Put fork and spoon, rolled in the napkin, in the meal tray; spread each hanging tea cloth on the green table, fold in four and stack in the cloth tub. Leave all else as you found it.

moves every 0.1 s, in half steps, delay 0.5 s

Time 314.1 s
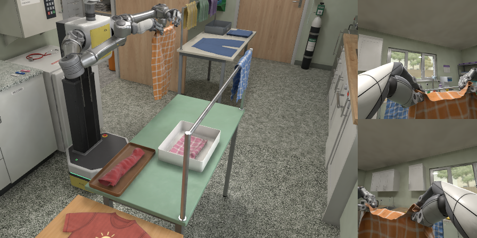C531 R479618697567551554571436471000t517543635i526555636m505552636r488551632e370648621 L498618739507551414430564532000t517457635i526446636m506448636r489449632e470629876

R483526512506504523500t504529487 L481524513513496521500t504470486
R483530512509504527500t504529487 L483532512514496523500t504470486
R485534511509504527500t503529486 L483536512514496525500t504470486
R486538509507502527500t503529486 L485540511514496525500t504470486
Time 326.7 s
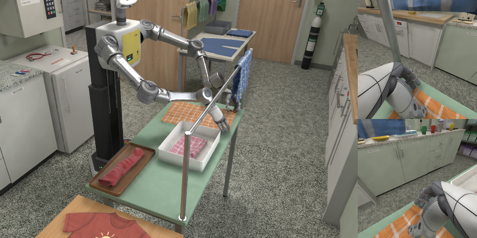C531 R582746649546583533530520407052t513517634i524585636m507585635r488585631e464688636 L601746699508583445412480457052t513483634i525415635m507415635r488414631e537673793

L498498501
hold
hold
hold
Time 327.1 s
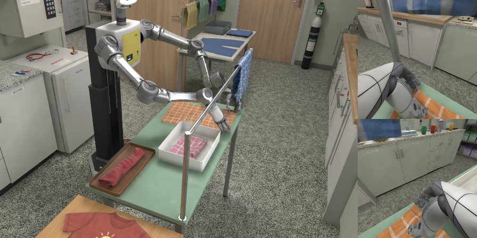C531 R582745648546583533530520407052t513517634i524585636m507585635r488585631e464688636 L602745699508583445412480457052t513483634i525415635m507415635r488414631e537673793

R496488501496498499500e506490500 L496488501501502497500
R496478501491496499500e505486496 L496478501504504492500
R493466504486494496500e504486492 L492468502506506487500
R489464506482492497500 L489464504510508484500
R484468507479486500500 L483468506515514487500e507474502
R475476508478478505500 L477476507520522489500e508468504
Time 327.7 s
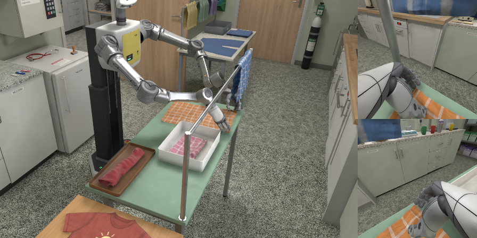C531 R582745648545583532530519407052t513517634i524585636m507585635r488585631e464687636 L602745699508583445412481457052t513483634i525415635m507415635r488414631e537673793

R465480509480474509500 L470480510520526491500e508470510
R456482512480474509500 L463482514520526491500e507474515
R449484512480476509500 L457484518520524491500e506474517
R446488514480474509500 L454488519520526491500e505478515
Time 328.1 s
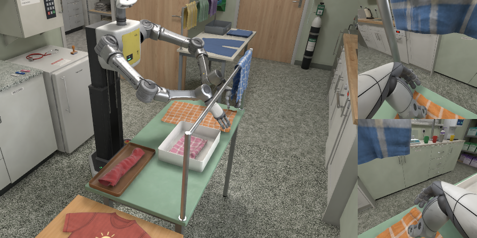C531 R580739649545586525536508407052t513517634i524585636m507585635r488585631e463684632 L600739700513586450408492462052t513483634i525415635m507415635r488414631e538668795

R445490512480474511500 L451490518520526491500e504478513
R447492513482474510500 L451492518520524491500e504478511
R450496514484474509500 L451496518519524494500e503480510
R452498514485472511500 L452498520518522498500e502480512
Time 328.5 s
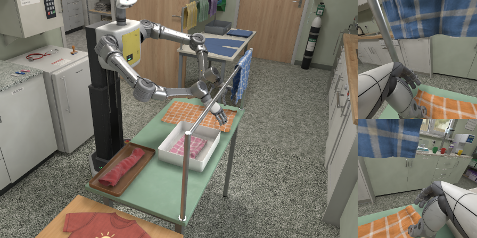C531 R571735650536591518552496415052t513517634i524585636m507585635r488585631e459680626 L593735703511592461402503479052t513483634i525415635m507415635r488414631e540662799

R454500513487472513500 L451500518518520503500e502478508
R454502513490472514500 L449502517516518503500e502480506
R454506513490472514500 L447506519516518503500
R456504512490472514500 L445504518518518503500
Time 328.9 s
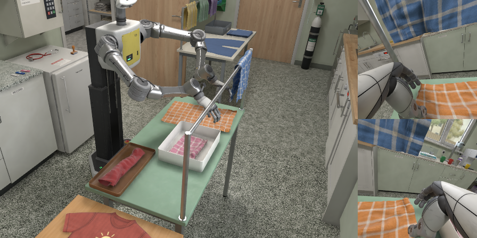C531 R560734653527595511567489427052t513517634i524585636m507585635r488585631e453676620 L584734707511596473401511497052t513483634i525415635m507415635r488414631e541657803

R454510515490472514500 L443510519518518505500
R456510514490472514500 L443510519516518505500
R458512514491474511500 L447512517516518503500e501486497
R464510512493478511500e495480491 L452512515513514502500
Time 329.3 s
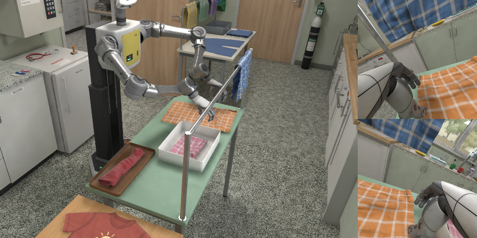C531 R551735655517598507581490443052t513517634i524585636m507585635r488585631e449671615 L573735711507598483401509512052t513483634i525415635m507415635r488414631e541653806

R471508509494484508500 L464508512509510501500
R483504506496488506500 L475506508507508502500
R490502503 L487504506
L494500502
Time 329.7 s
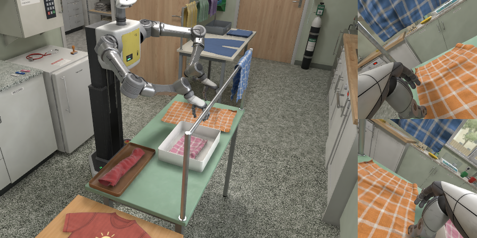C531 R542738657507600502592494460052t513517634i524585636m507585635r488585631e446668612 L562738715504600494403505525052t513483634i525415635m507415635r488414631e541651806

hold
hold
R498504501 L498502501
R497510499 L498510501
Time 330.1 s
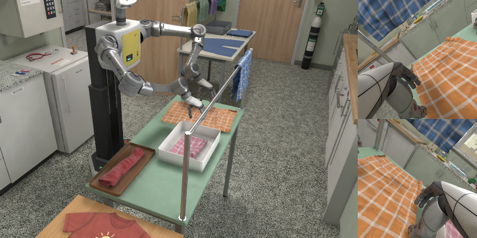C531 R537739658503600499595497469052t513517634i524585636m507585635r488585631e445665611 L557739717503600499405503531052t513483634i525415635m507415635r488414631e541650805

R499518496 L498520501
R500526494500498500500 L497526499
R498534494 L497532499500498500500
R496538495 L498538501
R499536496 L499538503e497526490
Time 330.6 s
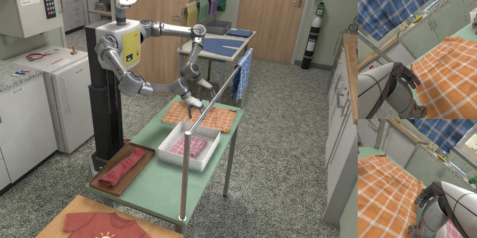C531 R537740658503600499595497469052t513517634i524585636m507585635r488585631e445666611 L556740717502600499405503531052t513483634i525415635m507415635r488414631e541651805

R498532501 L498532501e497522490
R499524503 L496522501e498518492
R499516503 L499514503e498514494
L499506503
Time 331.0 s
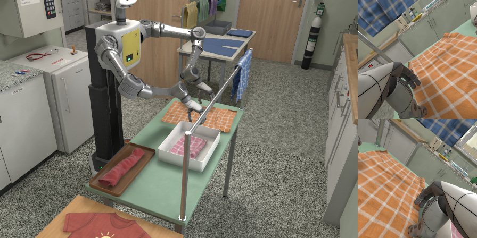C531 R537747657502600499595497470052t513517634i524585636m507585635r488585631e444670612 L556747717502600499405502530052t513483634i525415635m507415635r488414631e541656804

hold
R498506501
hold
Rt500502500i500497500m500498500r500499500 Lt500499500i500502500m500501500r500502500
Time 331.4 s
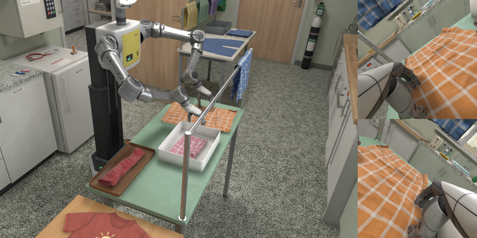C531 R538752657503600499595497470052t513517634i524585636m507585635r488585631e444674613 L556752717502600499405502530052t513483634i525415635m507415635r488414631e540659803

Rt501505500i500494500m500495500r500495500 Lt501495500i500505500m500505500r500505500
hold
R498506501i500494500m500495500r500495500 Li500505500m500505500r500505500
Rt501505500i500494500m500495500r500495500 Li500505500m500505500r500505500
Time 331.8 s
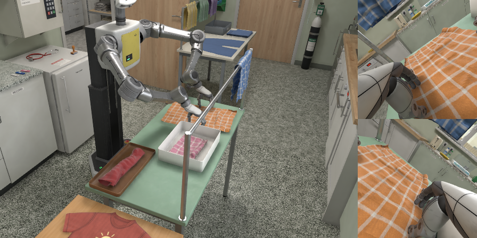C531 R537752657502600499595498470052t513517634i524585636m507585635r488585631e445673613 L556752717502600499405502530052t513483634i525415635m507415635r488415631e540659803

Ri500494500m500495500r500495500 Lt501496500i500505500m500505500r500505500
Rt501505500i500493500m500495500r500495500 Lt501495500i500505500m500505500r500505500
Rt501505500i500493500m500495500r500495500 Li500505500m500505500r500505500
Rt501505500i500493500m500495500r500495500 Lt501495500i500505500m500505500r500505500
Rt501506500i500493500m500495500r500495500 Lt501494500i500505500m500505500r500505500
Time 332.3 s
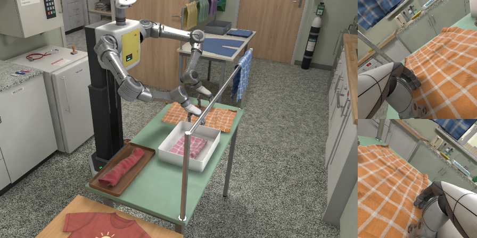C531 R537752657502600499595498470044t513519634i524578636m507579635r488579631e445673613 L556752717502600499405502530044t513481634i525421635m507421635r488420631e540659803

Rt501506500i500493500m500495500r500495500 Li500505500m500505500r500505500
Rt501506500i500493499m500495500r500495500 Lt501494500i500505500m500505500r500505500
Rt501506500i500493499m500495500r500495500 Lt501494500i500505500m500505500r500505500
Rt501507500i500494500m500495500r500495500 Lt501493500i500505500m500505500r500505500
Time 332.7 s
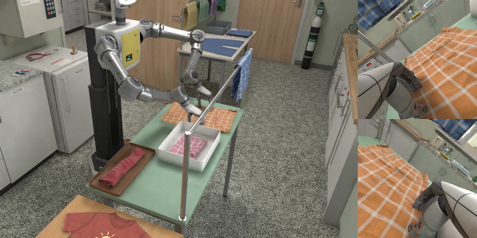C531 R537752657502600500595498470034t514521634i524570636m507573635r488573631e445673613 L556752717502600499405502530036t514480634i525427635m507427635r488427631e540659803

Rt501507500i500495500m500495500r500495500 Lt501493500i500505500m500505500r500505500
Rt501507500i500495500m500495500r500495500 Lt501493500i500505500m500505500r500505500
Rt501507500i500494499m500495500r500495500 Lt501492500i500505500m500505500r500505500
Rt501507500m500494500r500495500 Lt501492500i500506500m500505500r500505500
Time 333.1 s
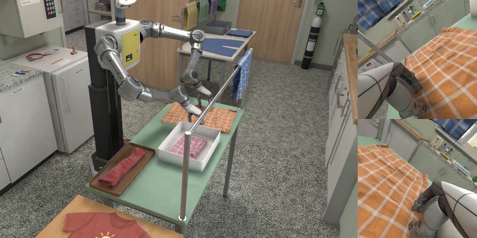C531 R537752657502600500595498470023t514524634i524561636m507567635r488567631e445673613 L556752717502600499405502530027t514477634i525433635m507433635r489433631e540659803

Rt501507500m500494500r500495500 Lt501492500i500506500m500505500r500506500
Rt501503499m500493499r500495500 Lt501492500i500506500m500505500r500506500
Rt501509498i499497499m500496498r500494500 Lt501492500i500506499m500505500r500506500
Rt502520494i498491496m499493496 Lt501491499m500505500
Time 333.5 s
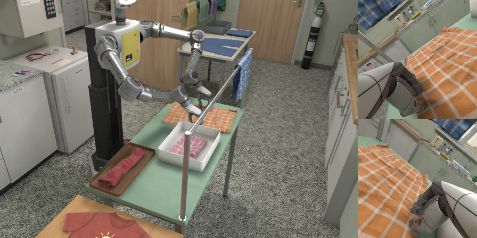C531 R537752657502600499595498470012t515530635i525555636m507561636r488561631e445674613 L556752717502600499405502530016t515472635i525439636m507439635r489439632e540659803

Rt503528490i496487494m499494496 Lt502490499
Rt503530488i496485492m499493496 Lt501489497i499504498
Rt503529488i494485493 Lt503478493i497510496m499506497
Rt503528489i493486493 L499508503t504468487i495515493m499509495
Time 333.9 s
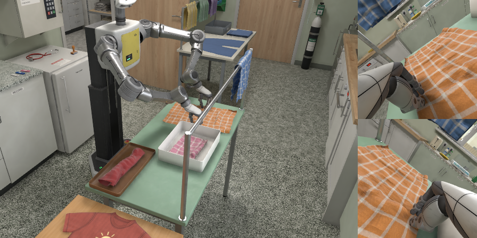C531 R538752657503600499595497470005t516533635i525552635m507556636r488555631e445674613 L556752717502600499405502530004t516465635i525445636m507445635r489446632e540659803

Rt503526489i495482492 Lt504466485i494517492m499510494
Rt503526489 Lt504466486m499510495
Rt503526489 Lt504467486
Rt503526489 Lt504467485
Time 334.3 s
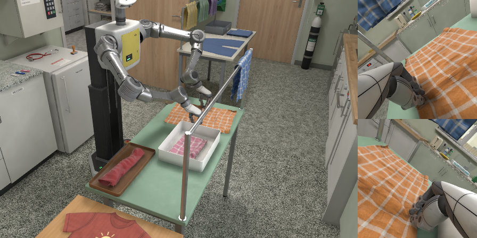C531 R537752657503600499595497470000t517540634i526552635m506553634r488551631e444674613 L556752717502600499405502530000t516463636i526447635m507447636r489449632e540659803

Rt503526489 Lt504467486
Rt503526489 Lt504467486
Rt503526489 Lt504467486
Rt503526489 Lt504467486
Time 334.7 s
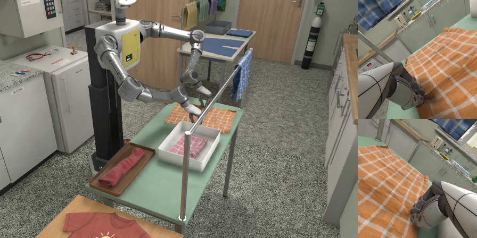C531 R537752657503600499595497470000t517540634i524554636m506553633r488551631e444674613 L556752717502600499405502530000t516462635i525448635m507448636r489449632e540659803

Rt503526489 Lt504467486
Rt503526489 Lt504467486
Rt503526489 Lt504467486
Rt503526489 Lt504467486
Rt503526489 Lt504467486
Rt503526489 Lt504467486
Rt503526489 Lt504467486
Rt503526489 Lt504467486
Rt503526489 Lt504467486
Rt503526489 Lt504467486
Rt503526489 Lt504467486
Rt503526489 Lt504467486
Rt503526489 Lt504467486
Rt503526489 Lt504467486
Rt503526489 Lt504467486
Rt503526489 L499506503t504467486
R498496501t503526489 L499498503t504467486
R498486501t503526489 L499488503t504467486
R498468501t503526489 L501470502t504467486
R498452501501498502500t503526489e508462493 L498452501t504467486
R496436501t503526489e510450491 L496438499500500500500t504467486
R496430501501498502500t503526489 L494432500501500502500t504467486e504450501
R496430501501498502500t503526489 L494428500t504467486e503446503
R498428501501496502500t503526489 L490428501501500502500t504467486e503446503
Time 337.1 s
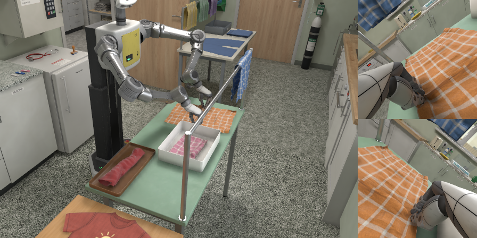C531 R538750657502600499595498470000t517540634i524554636m506553633r488551631e444672612 L556750717502600499405502530000t516462635i525448635m507448636r489449632e540658804

R496430499499496503500t503526489 L488432502t504467486
R493430498499496503500t503526489 L484432503t504467486
R491428497501496502500t503526489 L482428502501500502500t504467486
R489432499501494502500t503526489 L477430501t504467486e496450501
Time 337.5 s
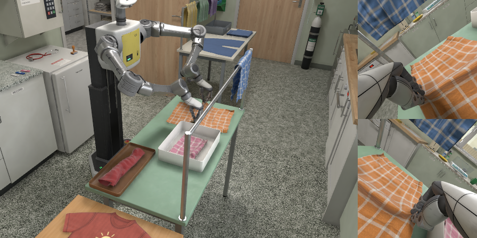C531 R537736657501600500596499471000t517540634i524554636m506553633r488551631e445662610 L556736716502600499405502530000t516462635i525448635m507448636r489449632e541648805

R489434497500490500500t503526489 L473434500503494501500t504467486e496452489
R488436495500486500500t503526489 L466438500503490501500t504467486e497456484
R488440495500484500500t503526489 L460440498500488500500t504467486e497462484
R485446494500484500500t503526489 L456446500500488500500t504467486e495468478
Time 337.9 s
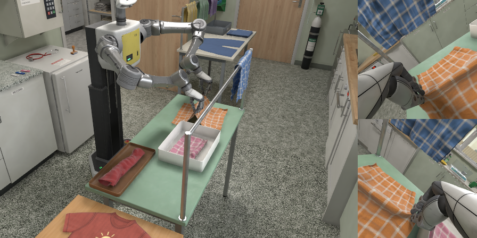C531 R536722656500600500597500474000t517540634i524554636m506553633r488551631e443652608 L553722716501600499405501530000t516462635i525448635m507448636r489449632e541638807

R484450495500484500500t503526489 L451450499500488500500t504467486e494468477
R484452495500484500500t503526489 L447452498503488501500t504467486
R482456495501484502500t503526489 L441456498503488501500t504467486
R481460494501484502500t503526489 L439462499500488500500t504467486
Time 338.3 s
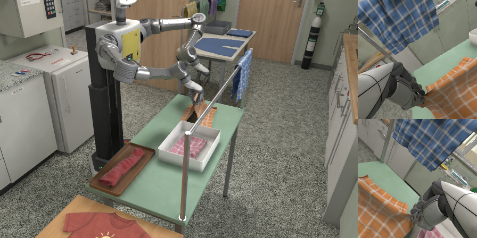C531 R534709655500600500598500482000t517540634i524554636m506553633r488551631e439642605 L546709716500600500403500525000t516462635i525448635m507448636r489449632e540629806

R480470496500484500500t503526489 L436472498500488500500t504467486
R478478497500482500500t503526489 L434478496500488500500t504467486
R475484495500480500500t503526489 L429486494503488501500t504467486e491480440
R473490496500480500500t503526489 L429490494503488501500t504467486
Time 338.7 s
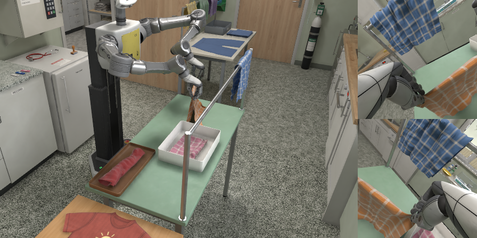C531 R531700654500600500600500494000t517540634i524554636m506553633r488551631e433635603 L536700716500600500401500516000t516461635i525448635m507448636r489449632e539622801

R472494497500480500500t503526489 L429492494500486500500t504467486
R470494499500480500500t503526489 L430494493500488500500t504467486
R473494500500484500500t503526489 L437496493501490502500t504467486
R478496503500486500500t503526489 L446498495501492502500t504467486
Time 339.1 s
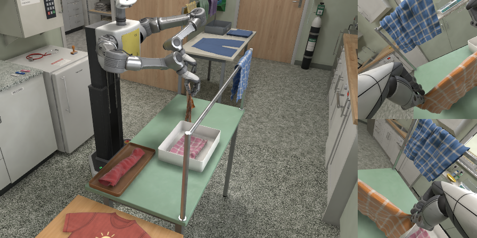C531 R527695653500600500600500507000t517540634i524554636m506553633r488551631e427631602 L523695715500600500400500507000t516461635i525448635m507448636r489449632e538618791

R484498503501490502500t503526489 L459498497500492500500t504467486e484486457
R489500504501492502500t503526489e498490501 L472500499t504467486e484478470
R499502504t503526489 L490502503t504467486e487476487
R511504507500498500500t503526489 L502506508501498502500t504467486e494484500
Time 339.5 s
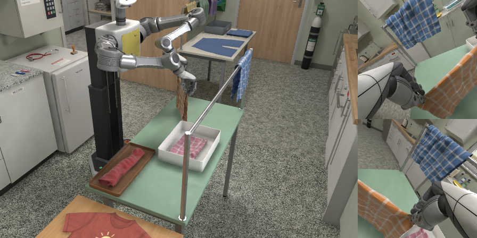C531 R521694652501600500598499520000t517540634i524554636m506553633r488551631e421629600 L509694713500600500400500499000t517461635i525448635m507448636r489449632e535616778

R523512513500496500500t503526489 L514510510501496502500t504467486
R533518517498494501500t503526489 L520518510500494500500t504467486
R540524519498494501500t503526489 L525526513500494500500t504467486
R544528519499494498500t503526489 L528528514500492500500t504467486
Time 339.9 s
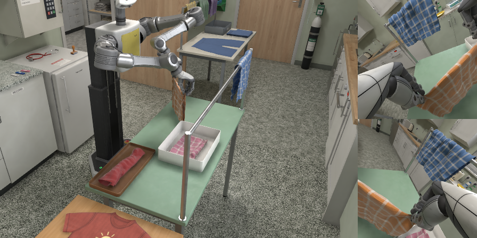C531 R519694652500600500597500526000t517540634i524554636m506553633r488551631e420627600 L503694712500600500400500495000t517461635i525448635m507448636r489449632e532612772

R545532521499492498500t503526489 L531532517500492500500t504467486
R545532521500492500500t503526489 L531532517500492500500t504467486
R543534522500494500500t503526489 L531536517498494501500t504467486
R542536520498496501500t503526489 L533536517498496501500t504467486
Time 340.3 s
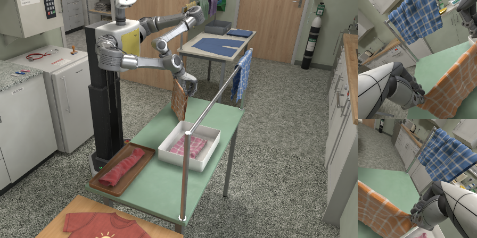C531 R525698654499600500596501529000t517540634i524554636m506553633r488551631e427630602 L507698714500600500400500492000t517461635i525447635m507448636r489449632e533614773

R540538519499496503500t503526489 L533540519499496503500t504467486
R540538519499498503500t503526489 L533540517497498505500t504467486e517546541
R538542519497498503500t503526489 L533542519497498505500t504467486
R538542519497498503500t503526489 L535542518497498503500t504467486
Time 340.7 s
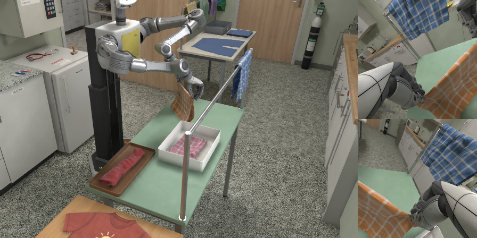C531 R535705658499600500594501534000t517540634i524554636m506553633r488551631e437635605 L513705716499600500401499486000t517461635i525447635m507448636r489449632e536619778

R537542517497498503500t503526489e553524533 L535544518497498503500t504467486
R537542517497498503500t503526489 L535544518497498505500t504467486
R537540517497500503500t503526489 L535542518497498505500t504467486
R538540519499500504500t503526489 L537540517497496505500t504467486
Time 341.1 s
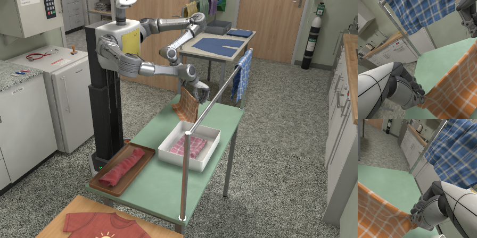C531 R543714661497600499593504536000t517540634i524554636m506553633r488551631e447640609 L520714719496600499401496484000t517461635i525447635m507448636r489449632e539628785

R538540519497500505500t503526489 L539540517497496503500t504467486
R538540519497500505500t503526489 L540540519497496505500t504468486
R540540519497500503500t503526489 L540540519497496505500t504468486e503520528
R539540517497500503500t503526489 L540538519497496505500t504468486
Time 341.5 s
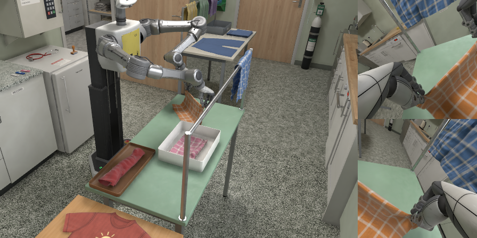C531 R551723664493600497593507537000t517540634i524554636m506553633r488551631e457645616 L528723723493600498402493483000t517461635i526447635m507448636r489449632e541634792

R539538517497500503500t503526489 L539538517497496505500t504468486
R540540519497500505500t503526489 L540540519497494505500t504468486
R542534520497500505500t503526489 L542536520499494504500t504468486
R542534520497500503500t503526489 L544534519499494504500t504468486
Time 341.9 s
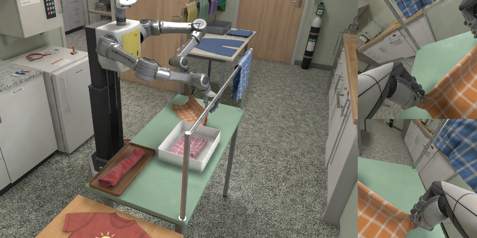C531 R560732668489599496592512537000t517540634i524554636m506553633r488551631e466650624 L536732726489599496403489480000t517461635i526447635m507448636r489449632e541639799

R542532518497500503500t503526489 L544534519497494505500t504468486
R544532517497500503500t503526489 L544532519497494505500t504468486
R540526519497500503500t503526489 L540528519499494503500t504468486
R533522517t503526489 L534522514499496503500t504468486e500508500
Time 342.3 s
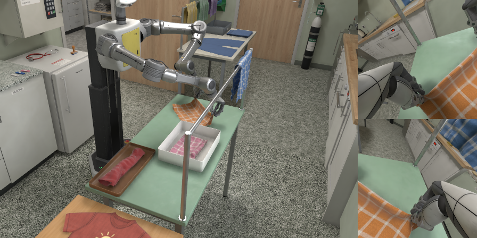C531 R568740672485599495591516537000t517540634i524554636m506553633r488551631e475656635 L545740729485599495404484477000t517461635i526447635m507448636r489449632e541644804

R525516511498500501500t503526489 L525516511499496503500t504468486e500508500
R515510506t503526489 L516508505t504468486e500506500
R505502503t503526489 L507502502t504468486
Rt503526489 L500498500t504468486
